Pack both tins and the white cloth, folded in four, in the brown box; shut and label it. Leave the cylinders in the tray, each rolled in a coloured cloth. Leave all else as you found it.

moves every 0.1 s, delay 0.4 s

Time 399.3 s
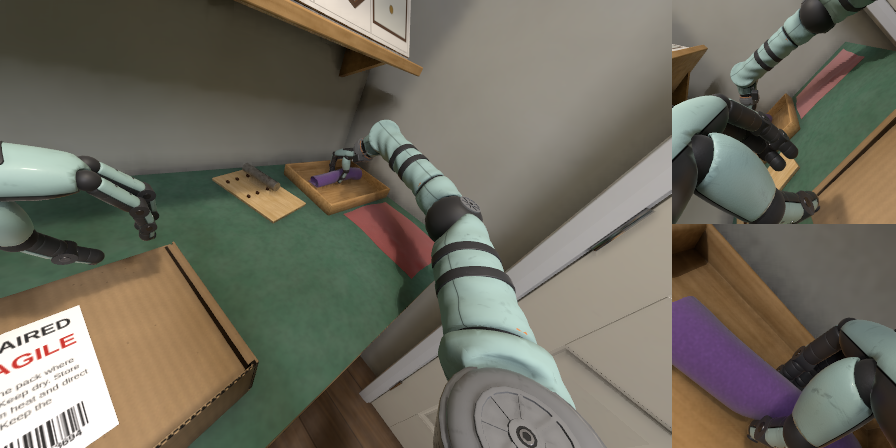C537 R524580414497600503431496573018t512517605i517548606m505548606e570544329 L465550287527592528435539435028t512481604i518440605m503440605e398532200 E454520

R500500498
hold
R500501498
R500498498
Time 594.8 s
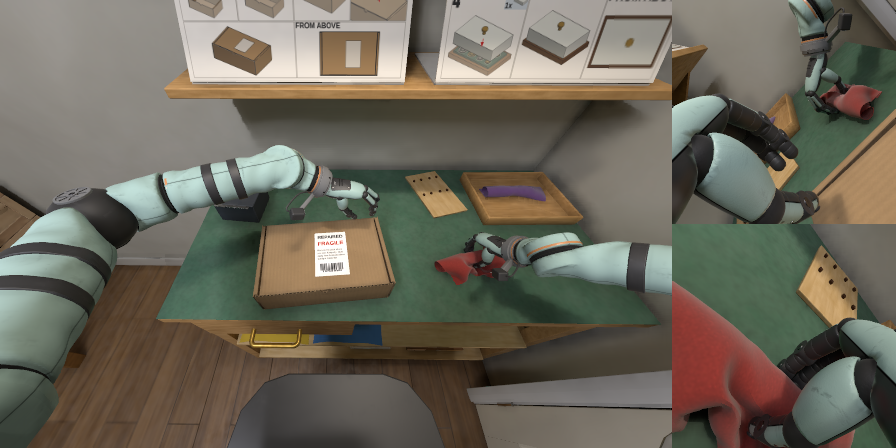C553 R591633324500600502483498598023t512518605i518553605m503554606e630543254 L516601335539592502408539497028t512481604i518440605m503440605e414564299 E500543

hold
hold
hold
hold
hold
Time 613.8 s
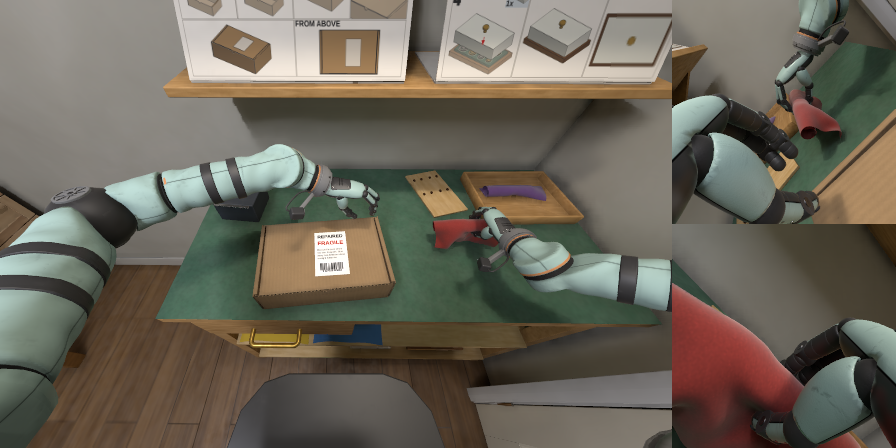C553 R590619339500585552499448585017t513522604i517552605m503552605e632550252 L516600335539592501408539497028t512481604i518440605m503440605e414564299 E500543

R500503489498500500500
R500503489498500500500
R499503489497500500500
R499503490496500500500
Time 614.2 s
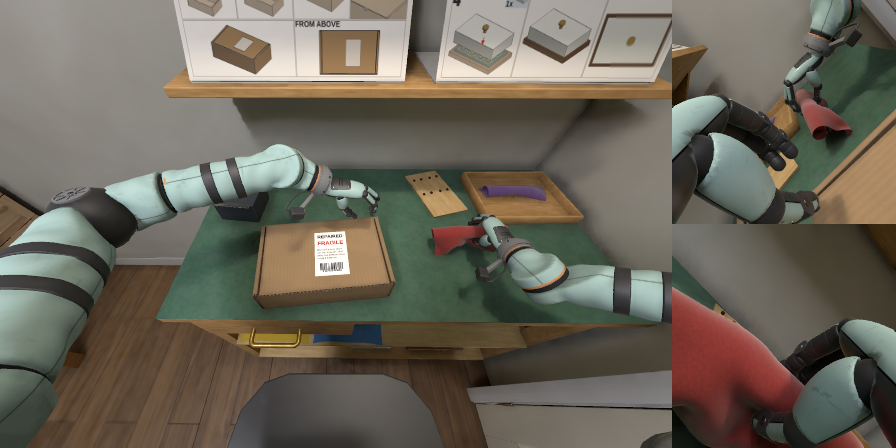C553 R590622336500585553500447585017t513523604i517552605m503552605e632551251 L516600335539592502408539497028t512481604i518440605m503440605e414564299 E500543

R499502490496500499500
R499502489495500500500
R499501489494500500500
R499501489494500500500
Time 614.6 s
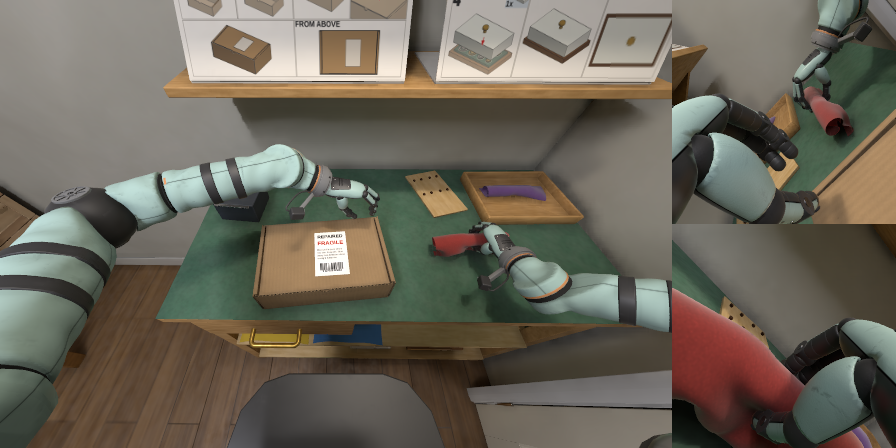C553 R590624331500587550500450587016t513523604i517552605m503552605e632550250 L516600335539592502408539497028t512481604i518440605m503440605e414564299 E500543

R499501489494500500500
R499501489494500500500
R499501490493500500500
R499501490492500499500
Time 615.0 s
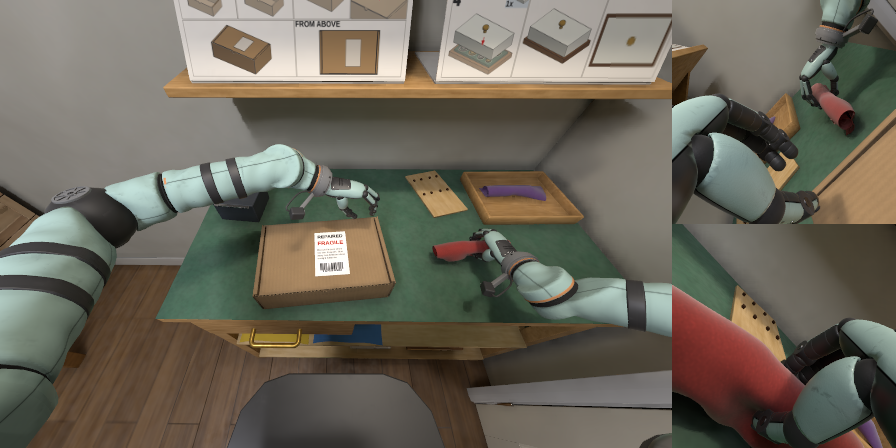C553 R590626327500591542500458591016t513523604i517552605m503552605e633548248 L516600335539592501408539497028t512481604i518440605m503440605e414564299 E500543

R499501490491500499500
R500501490490500500500
R500500490491500500500
R499499491492500500500
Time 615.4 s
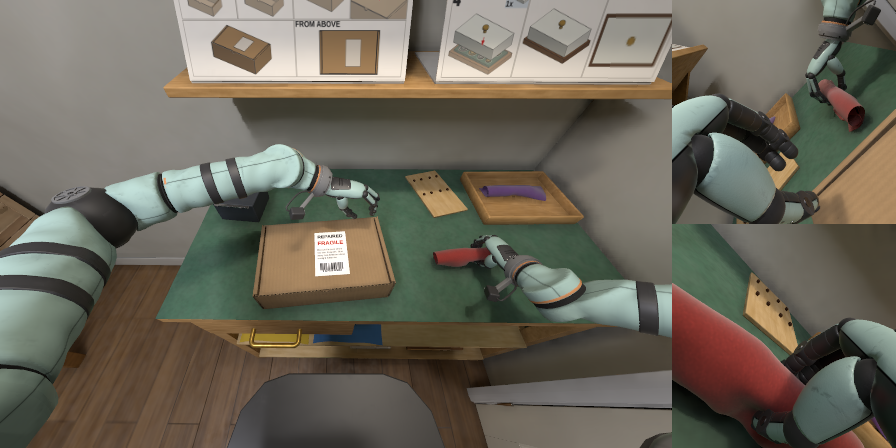C553 R590628322500594533500467594016t513523604i517552605m503552605e633546247 L516600335539592502408539497028t512481604i518440605m503440605e414564299 E500543

R499499493493500500500
R499499494495500500500
hold
hold
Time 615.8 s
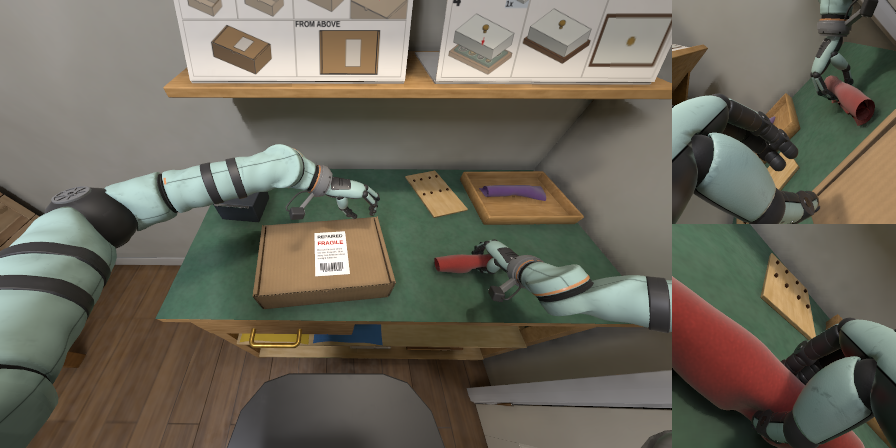C553 R590629318500598520500480598016t513523604i517552605m503552605e633543247 L516600335539592502408539497028t512481604i518440605m503440605e414564299 E500543

hold
hold
hold
R500498500
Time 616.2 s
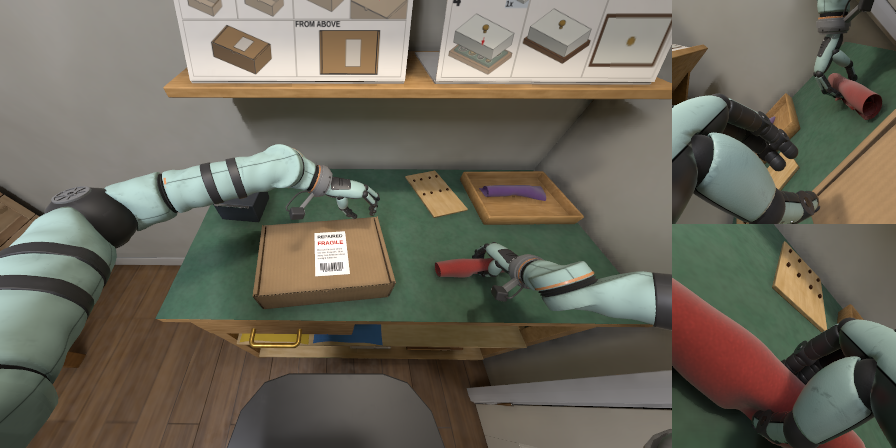C553 R590629316500599514500486599016t513523604i517552605m503552605e633542246 L516600335539592502408539497028t512481604i518440605m503440605e414564299 E500543

hold
R499498499
hold
hold
hold
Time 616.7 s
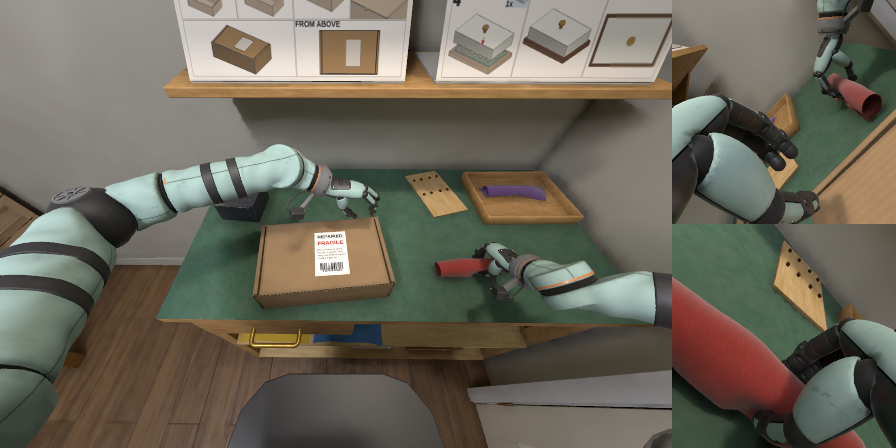C553 R591629316500599514500486599016t513523604i517552605m503552605e633542247 L516600335539592502408539497028t512481604i518440605m503440605e414564299 E500543

hold
R499499498499500500500
R499499497
R499500496498501500500
R499501495497501500500
R499501495497500500500
R499500495497501499500
R500501494497501499500
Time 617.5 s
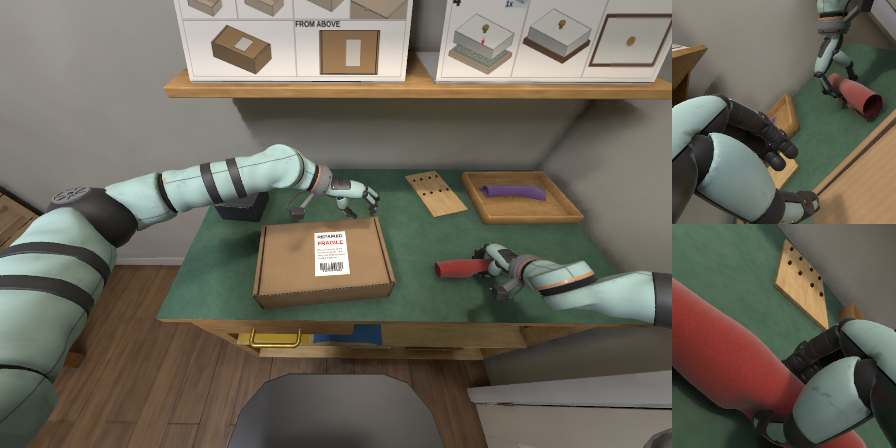C553 R590630315500599512500488599016t513523604i517552605m503552605e633542247 L516600335539592502408539497028t512481604i518440605m503440605e414564299 E500543

R500501494497500500500
R499501495498500500500
R499501495498500500500
hold
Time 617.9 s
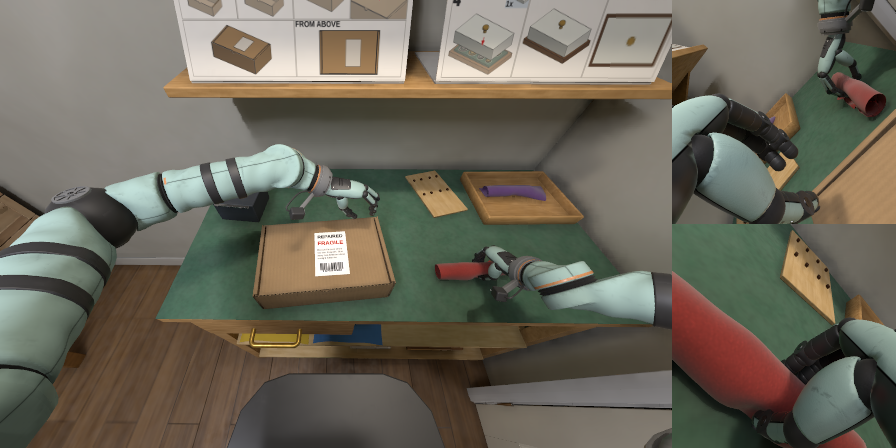C553 R590631313501600508501492600016t513523604i517552605m503552605e632542247 L516600335539592502408539497028t512481604i518440605m503440605e414564299 E500543

R500499497499500500500
hold
hold
R499499499
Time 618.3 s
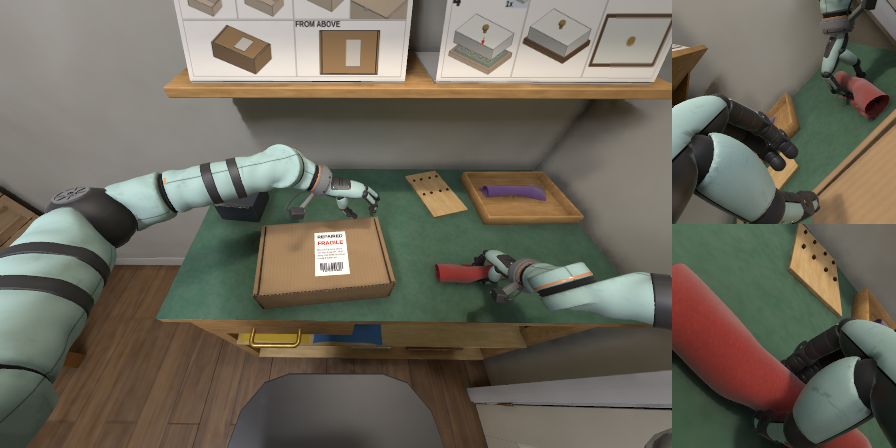C553 R590632311500600504501496600016t512523604i517552605m503552605e633542247 L516600335539592502408539497028t512481604i518440605m503440605e414564299 E500543

hold
hold
hold
Rt502516496i500489497
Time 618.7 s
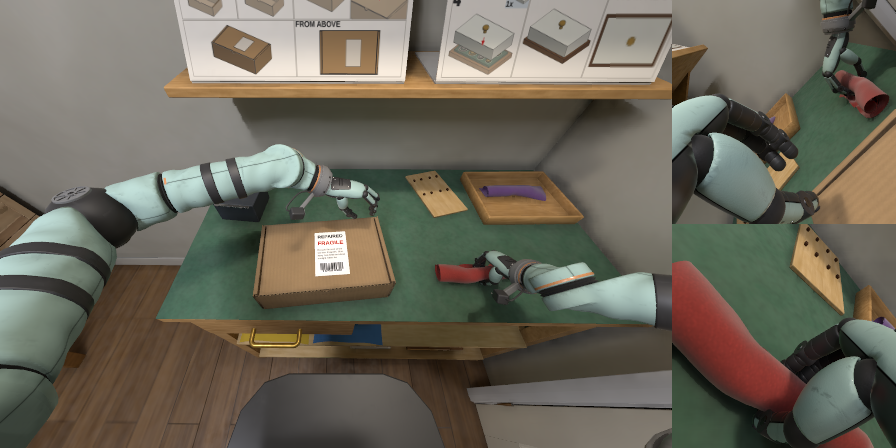C553 R591632311500600503501497600016t512523604i517552605m503552605e633542247 L516600335539592502408539497028t512481604i518440605m503440605e414564299 E500543

Rt501513497i500492498m500497499
Rt501505500i500499500m500501500
Rt500500501i500503500m500504500
Rt501499500i500505500m500505500
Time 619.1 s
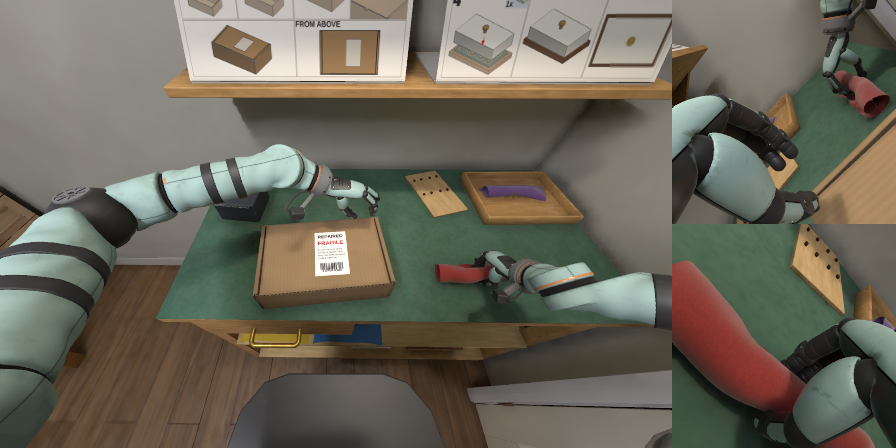C553 R591632311500600503501497600016t512523604i518552605m503552605e633542247 L516600335539592502408539497028t512481604i518440605m503440605e414564299 E500543

Rt501498500i500505500m500505500
Rt501498500i499505500m500504500
Ri500501500m500501500
Rt500498500i500502500m500502500
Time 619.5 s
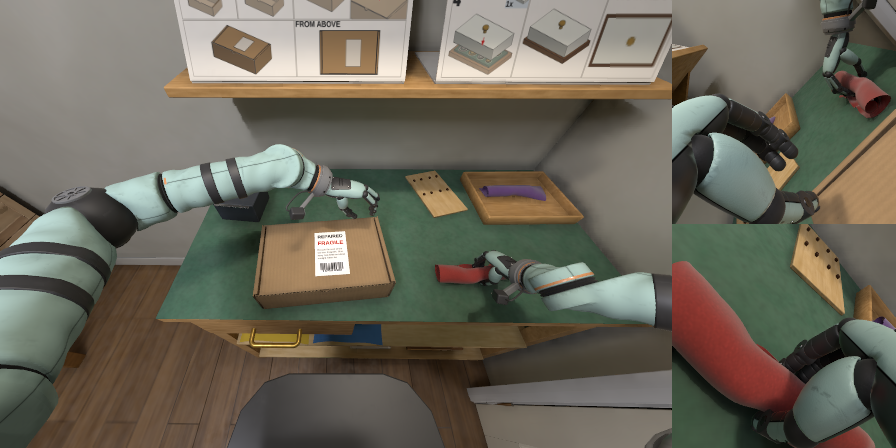C553 R591632311500600503501497600020t512522605i518555605m503555605e633542247 L516600335539592502408539497028t512481604i518440605m503440605e414564299 E500543

R499498498i500501500
hold
hold
Rt500497500i500502500m500502500
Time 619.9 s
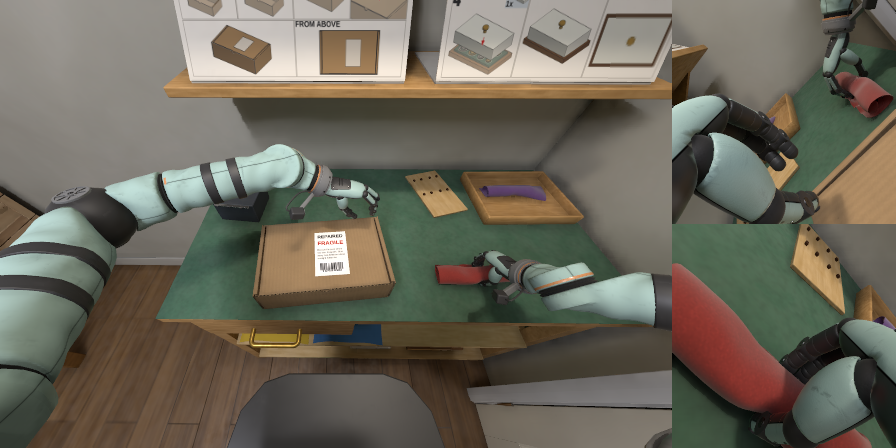C553 R591632311500600503501497600026t513520605i518559605m503559605e633542247 L516600335539592502408539497028t512481604i518440605m503440605e414564299 E500543

hold
hold
hold
Rt500498500i500502500m500502500
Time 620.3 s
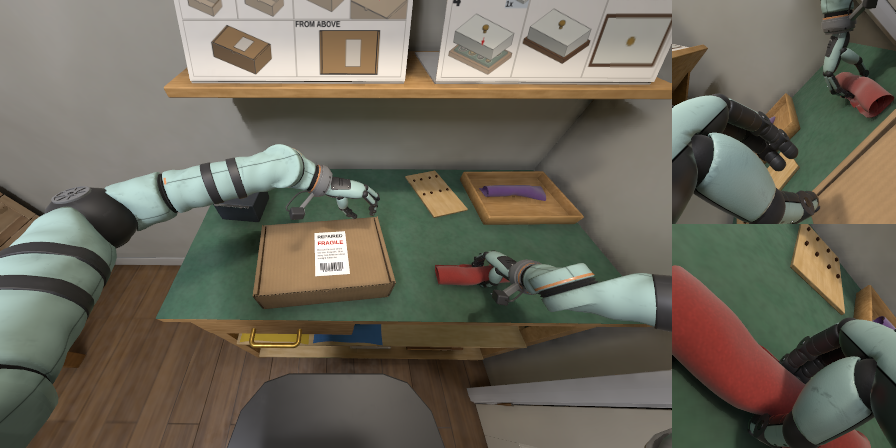C553 R591632311500600503501497600029t513519604i518560606m503560605e633542247 L516600335539592502408539497028t512481604i518440605m503440605e414564299 E500543

R499498498t500498500m500502500
Rt500498500i500502500
hold
Rt500498500i500502500m500502500
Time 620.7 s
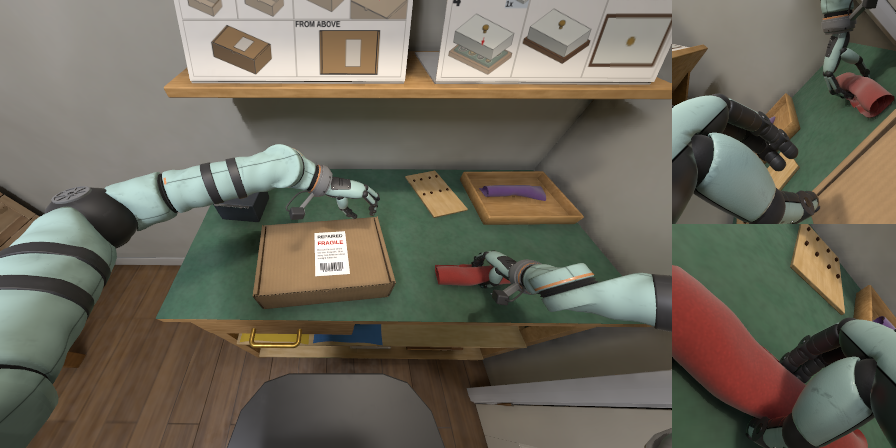C553 R591632311500600503501497600033t513517605i518562606m503562605e633542247 L516600335539592502408539497028t512481604i518440605m503440605e414564299 E500543

R499498499t500497500i500503500m500503500
R499497499
hold
hold
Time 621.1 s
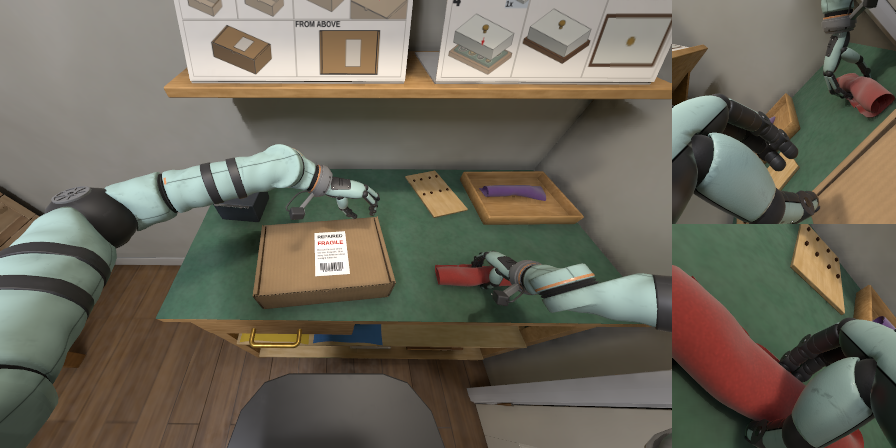C553 R591632311500600503501497600037t512515604i518564606m503564605e633542246 L516600335539592502408539497028t512481604i518440605m503440605e414564299 E500543

hold
R499495498t500498500i500502500m500502500
R499491498
R499486498501500500500t500496500i500503500m500503500
R499483498502499500500t500498500
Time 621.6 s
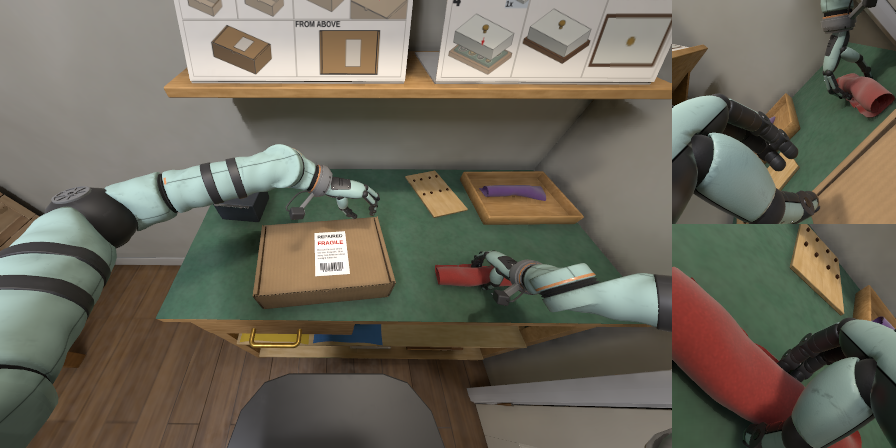C553 R590632311500600503501497600042t512512604i518567606m503567605e633542246 L516600335539592502408539497028t512481604i518440605m503440605e414564299 E500543

R499483498503499500500t500496500i500503500m500503500
R498483496504499500500t500498500
R496485495505499500500t501496500i500504500m500503500
R496487495506500500500
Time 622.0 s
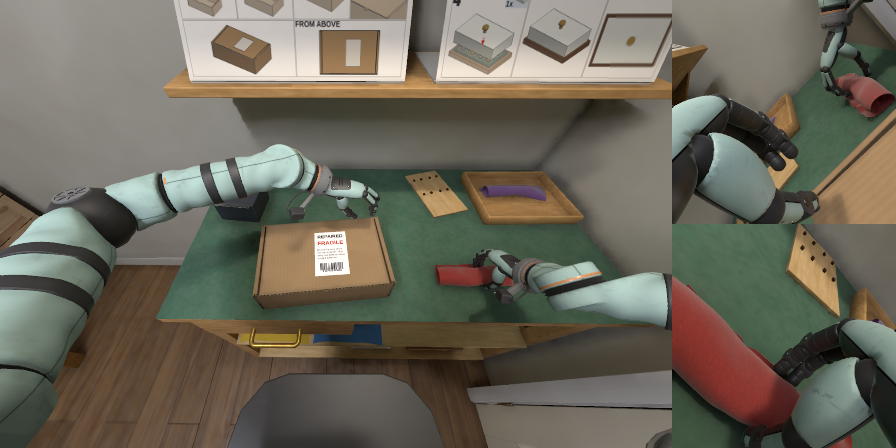C553 R590628310500600504501496600047t512510605i518569606m503569605e633538244 L516600335539592501408539497028t512481604i518440605m503440605e414564299 E500543

R496489495505500500500m500503500
R497492495503500500500
R497496497502500500500t500499500
hold
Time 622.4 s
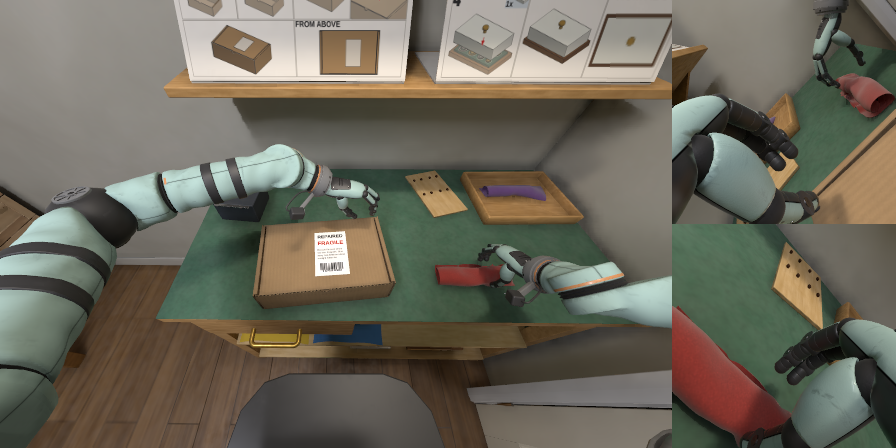C553 R590622309500599511500489599053t512507605i518572606m503572605e633535240 L516600335539592502408539497028t512481604i518440605m503440605e414564299 E500543

R499498499
hold
Ri500501500
Rt513505501i500508499m500503500
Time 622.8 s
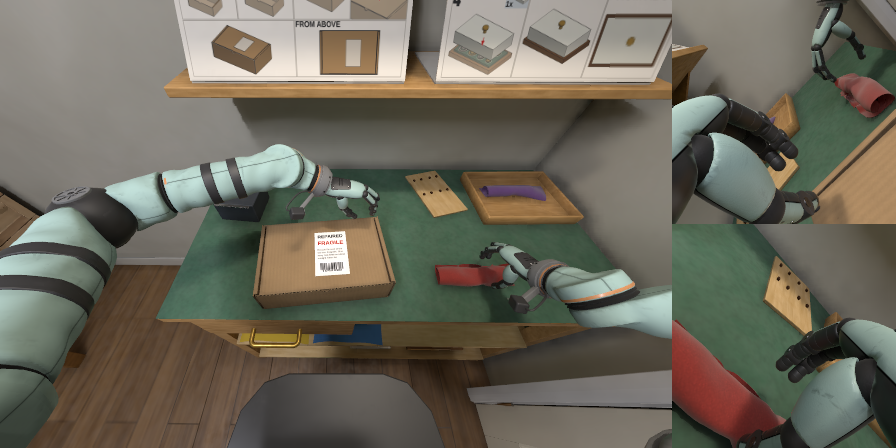C553 R589619308500599516500484599056t513505605i518574606m503574605e633534239 L516600335539592502408539497028t512481604i518440605m503440605e414564299 E500543

Rt537526495i501519496m500514500
Rt547548481i503534486m500532497
Rt534564466i504537479m501546485
Rt502563461i503525484m501540481
Rt489542472
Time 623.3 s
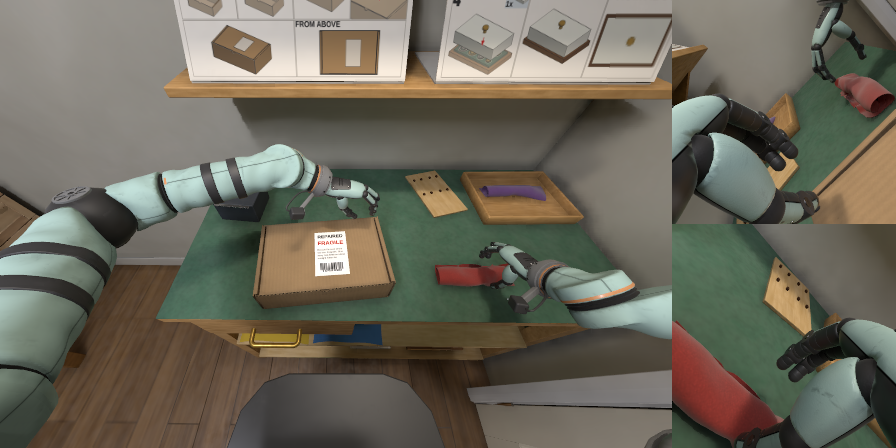C553 R589619308500599516500484599057t526510605i518581605m503578606e633534238 L516600335539592502408539497028t512481604i518440605m503440605e414564299 E500543

Rt485521486i501507493m500510491
Rt492507495m500503496
R500499499t494503499
R500502498503500502500
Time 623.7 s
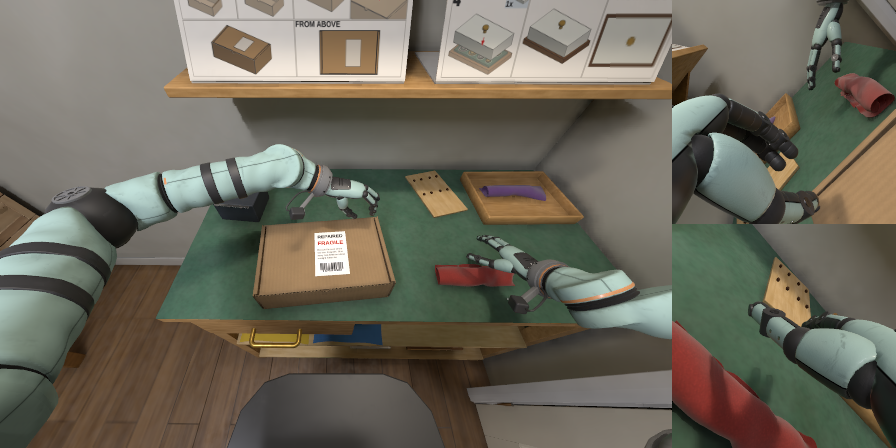C553 R589619308500599515500485599029t557579567i522616586m504626589e633534238 L516600335539592502408539497028t512481604i518440605m503440605e414564299 E500543

R499505496505501505500
R498509495507501508500
R498511494510501509500
R498513493510501510500
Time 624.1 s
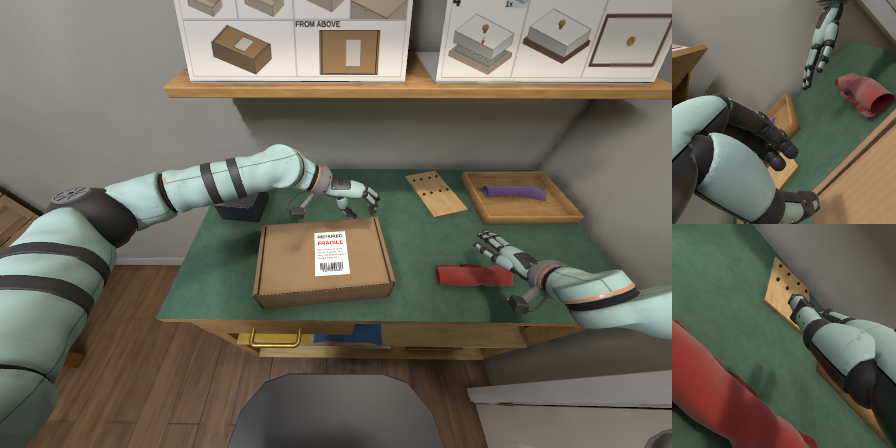C553 R589620308499598517500483598025t547587563i522620581m504628586e633534238 L516600335539592502408539497028t512481604i518440605m503440605e414564299 E500543

R498513493510501510500
R498515493510502510500
R497516494510502510500e502521509
R496518495508502509500e502525509
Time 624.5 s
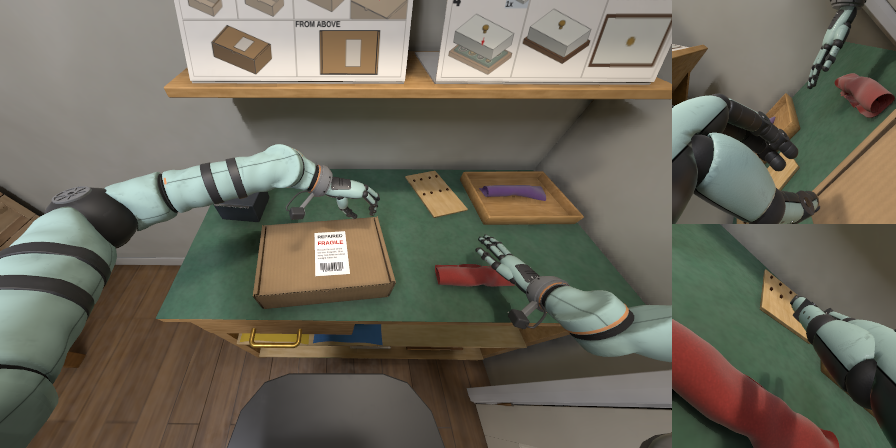C553 R588625306486594530505471595025t546587563i522620581m504629586e633538238 L516600335539592502408539497028t512481604i518440605m503440605e414564299 E500543

R495519496507501509500e503533496 Le501501500
R496519496506501507500e503538483
R498517495505502505500e502536477
R500513496503502503500e500526484
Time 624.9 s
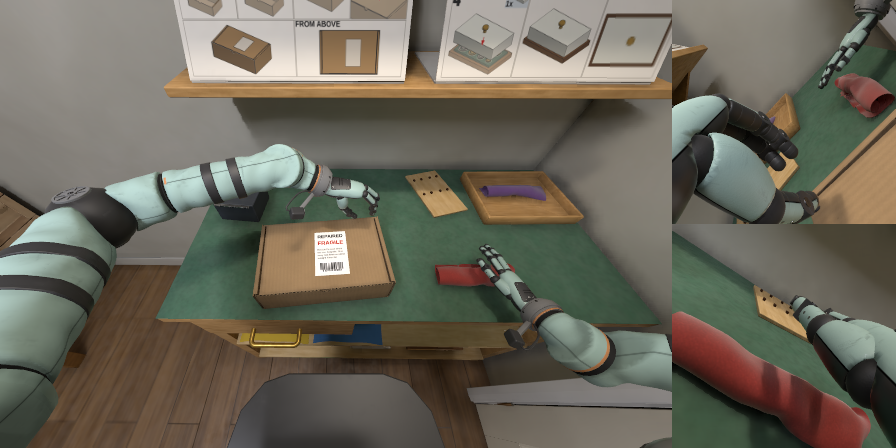C553 R587632304474586543513459590025t546587563i522620581m504629586e634547241 L516600335539592502408539497028t512481604i518440605m503440605e414564299 E500543

R500509498e499515494
R499504499
hold
R499499499
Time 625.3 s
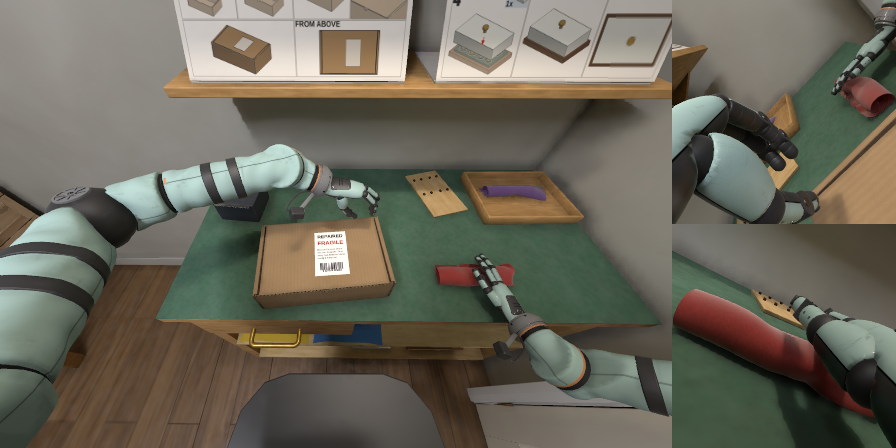C553 R586640303467580550518454587025t546587563i522620581m504629586e635561233 L516600335539592502408539497028t512481604i518440605m503440605e414564300 E500543

hold
hold
hold
R499500500
R499501500
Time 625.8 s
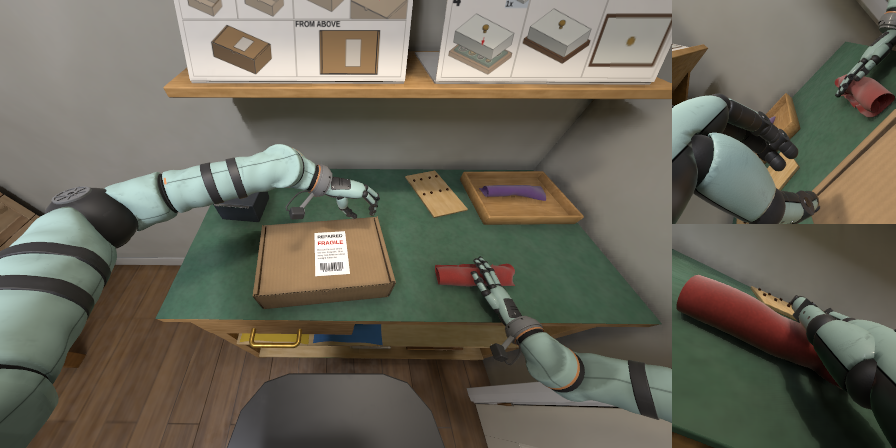C553 R586642303468580550518454587025t546587563i522620581m504629586e635563233 L516600335539592501408539497028t512481604i518440605m503440605e414564299 E500543

R500500499
R500501498
R499501499
R499501499m499499502
hold
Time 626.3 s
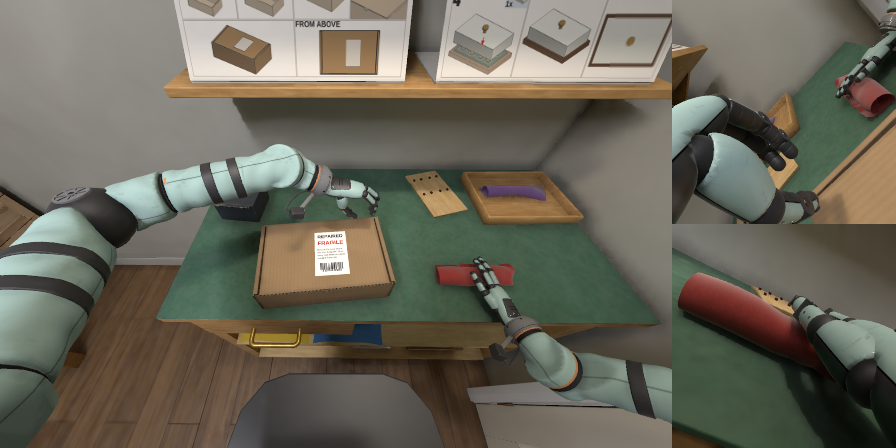C553 R586643303468580550518454587025t546587563i522620581m504629585e635563233 L516600335539592502408539497028t512481604i518440605m503440605e414564299 E500543

Rm498497504
Rm498495506
Rm498495507
Rm498495506
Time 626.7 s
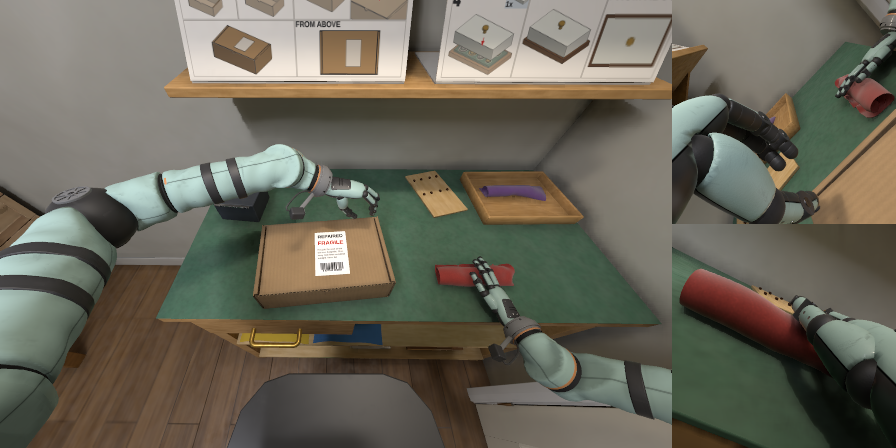C553 R586643303468580550518453586027t546587563i522620581m505632582e635564233 L516600335539592502408539497028t512481604i518440605m503440605e414564300 E500543

Rm498494507
Rm498493508
Rm498494507
hold
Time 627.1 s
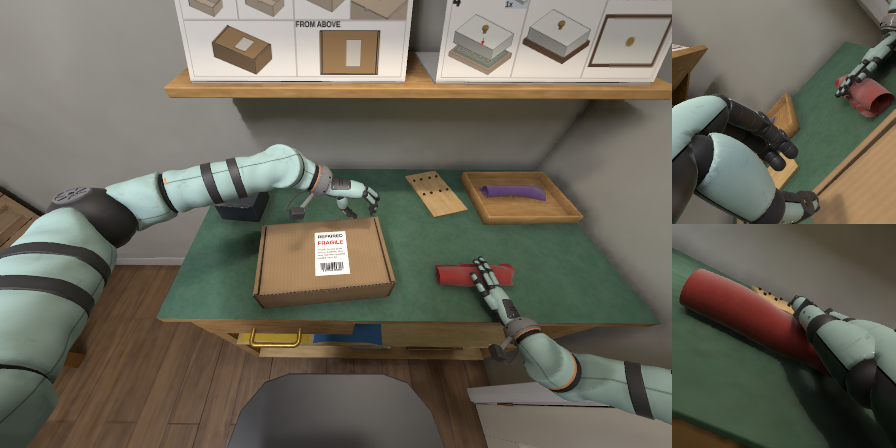C553 R586643304468580551518453586027t546587563i522620581m504632582e635564233 L516600335539592502408539497028t512481604i518440605m503440605e414564300 E500543

Rm497494507
Rm497493508
hold
R499502499
Rm498492508
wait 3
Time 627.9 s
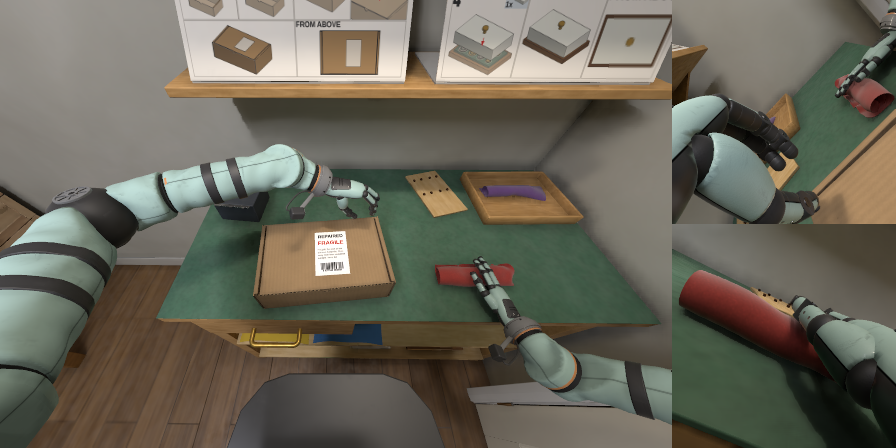C553 R586643304468580551518452586026t546587563i522620581m504630584e635564233 L516600335539592502408539497028t512481604i518440605m503440605e414564300 E500543

hold
hold
hold
Rm498495506
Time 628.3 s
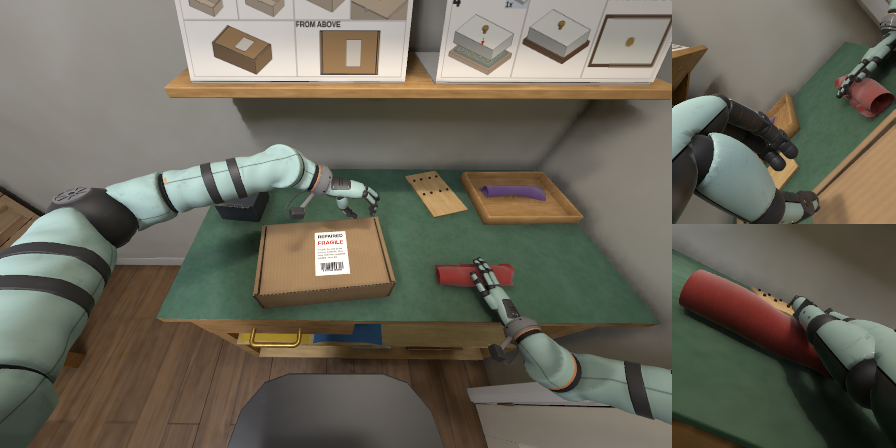C553 R586643304468580551518452586025t546587563i522620581m504628586e635564233 L516600335539592502408539497028t512481604i518440605m503440605e414564300 E500543

R499502501
R499502503
R499502505
R499502505
R500502505
R500502505
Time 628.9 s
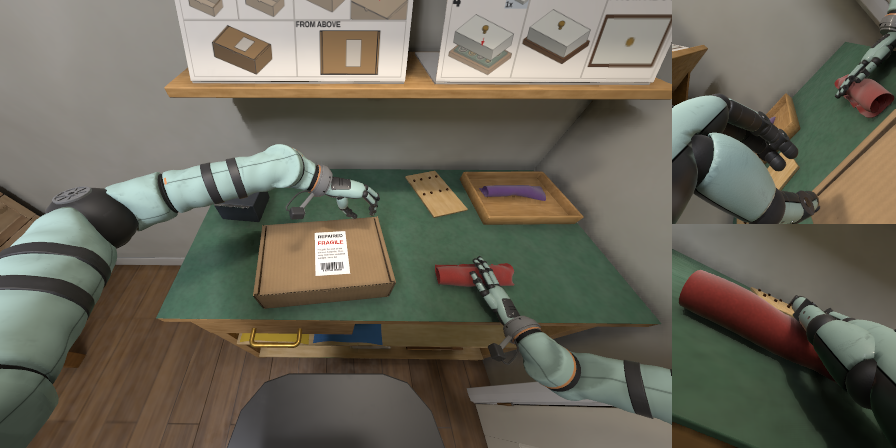C553 R586643305468580551518452586026t546587563i522620581m504629585e635564233 L516600335539592502408539497028t512481604i518440605m503440605e414564300 E500543

R499502506
R499502506m497495505
R500502505m496495505
R500502505
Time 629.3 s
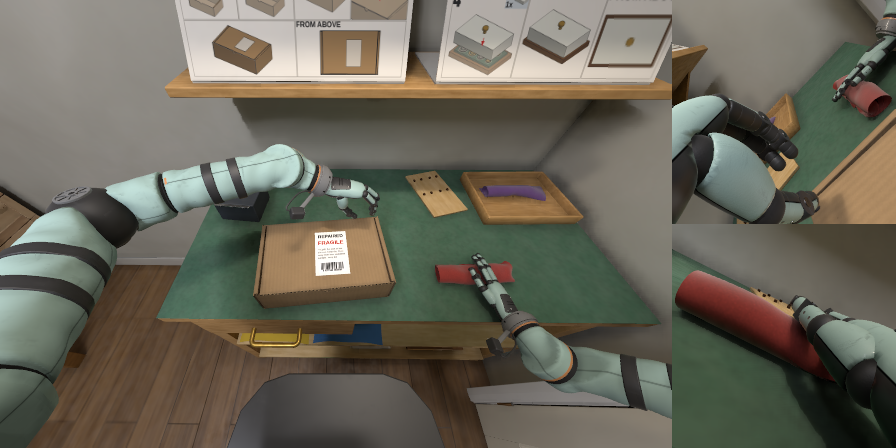C553 R586643307468580551518452586025t546587563i522620581m504628587e635565234 L516600335539592502408539497028t512481604i518440605m503440605e415564300 E500543

R500502506m496497503
R500502506
R500501505m497498502
R500502505m498499502
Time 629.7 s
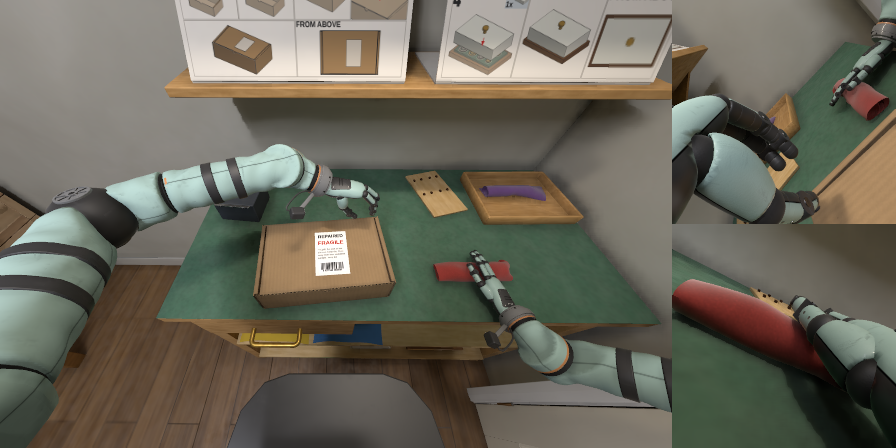C553 R586643310468580551518452586024t546587563i522620581m504627588e635566235 L516600335539592502408539497028t512481604i518440605m503440605e415564300 E500543

R500502506m498499501
R500502505
R499502503m498498502
R499503501m498498502
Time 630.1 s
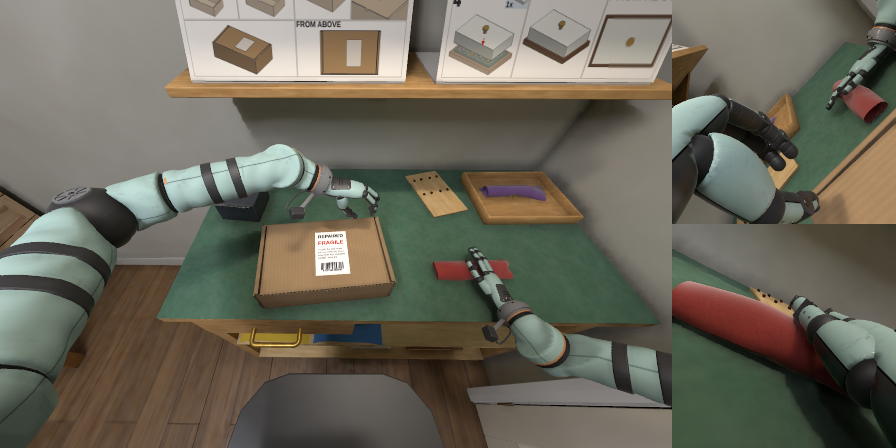C553 R586643313468580551518453586025t546587563i522620581m503627587e634566236 L516600335539592502408539497028t512481604i518440605m503440605e415564300 E500543

Rm499499501
hold
hold
R500498499m499499500
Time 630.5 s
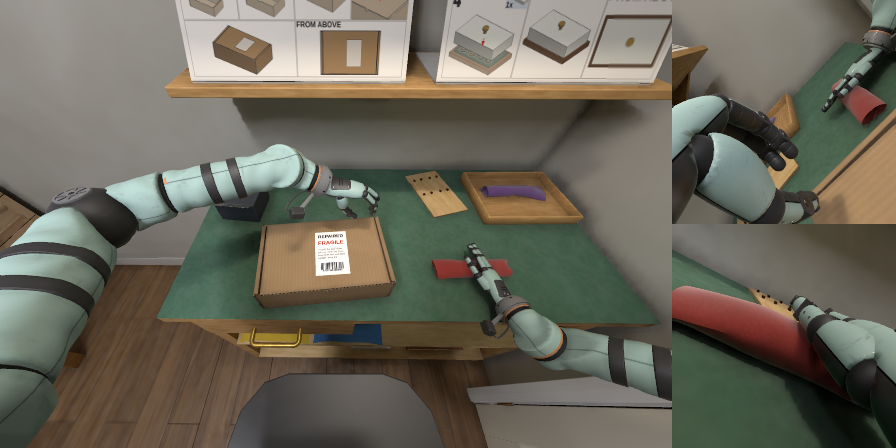C553 R586642315469580550518453586025t546587563i522620581m503628587e634567237 L516600335539592502408539497028t512481604i518440605m503440605e415564300 E500543

R500491499
R500483501498500499500m499501498e502488498
R501477502496499497500m501503496e503479499
R502476503493498495500m501503496
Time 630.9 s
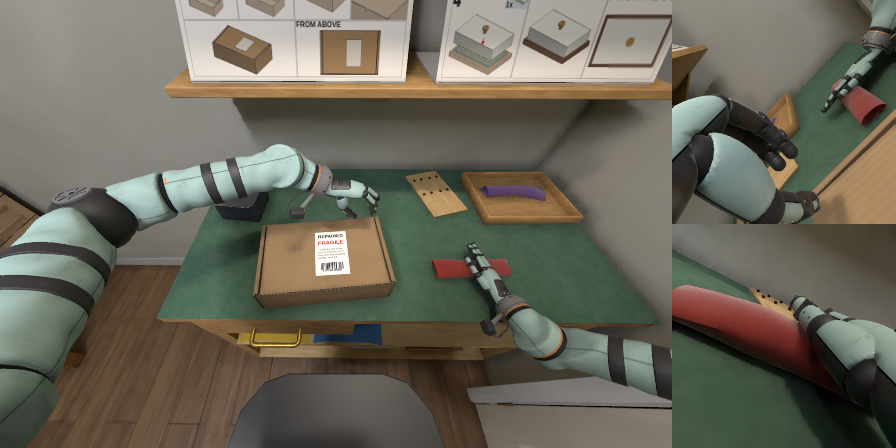C553 R586642314468581550518453587024t546587563i522620581m503627588e634566237 L516600335539592502408539497028t512481604i518440605m503440605e414564300 E500543

R502477504491498492500
R503479504490497491500m501503496
R503481504490497492500
R503484504489498492500
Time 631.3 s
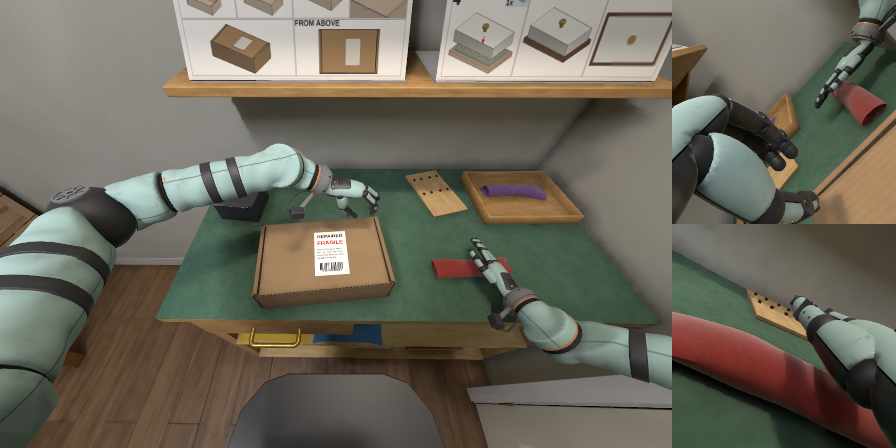C553 R587634315471585544515458590024t546587563i522620581m503626590e635557237 L516600335539592502408539497028t512481604i518440605m503440605e414564299 E500543

R503486503488498491500
R502488502488498492500
R502489502489499492500
R502490502489499492500
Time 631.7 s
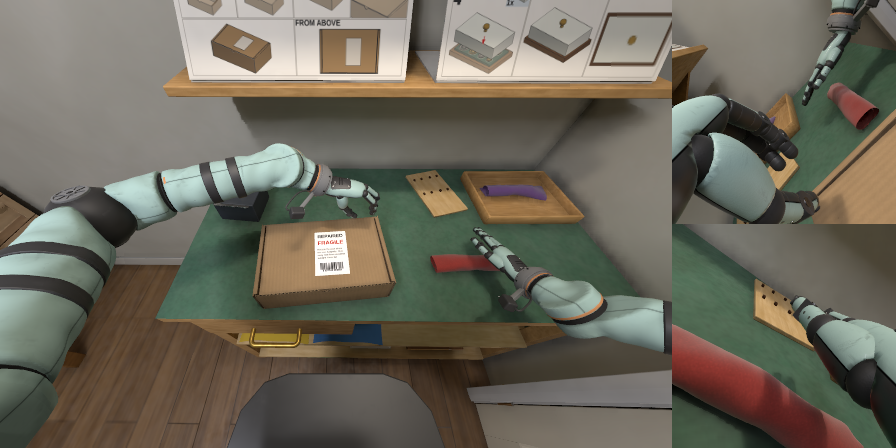C553 R589626317482594529507472596024t546587563i522620581m504626589e634545240 L516600335539592502408539497028t512481604i518440605m503440605e414564299 E500543

R501491501490499493500
R501493500492499495500
R500494500494499497500
R500496500497499498500
